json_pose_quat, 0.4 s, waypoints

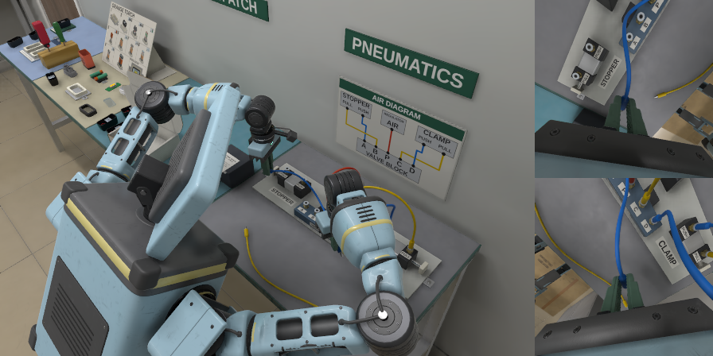R 472 -243 160, 2 2 -100, 91 -41 1, 11. L 540 90 164, 1 -5 -100, -94 -33 1, 11. Base. Camera -73 -647 1035, 46 56 -69, 73 -68 -7
{"right": {"position": [0.472, -0.243, 0.160], "rotation": [0.003, -0.838, -0.545, -0.012], "gripper": 0.011}, "left": {"position": [0.540, 0.090, 0.164], "rotation": [0.016, 0.815, -0.579, 0.018], "gripper": 0.011}, "base": [0.000, 0.000, 0.000]}

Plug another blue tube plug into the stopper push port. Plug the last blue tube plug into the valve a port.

{"right": {"position": [0.520, -0.144, 0.197], "rotation": [0.095, -0.877, -0.424, -0.206], "gripper": 0.000}, "left": {"position": [0.590, 0.079, 0.207], "rotation": [0.135, 0.814, -0.528, 0.199], "gripper": 0.000}}
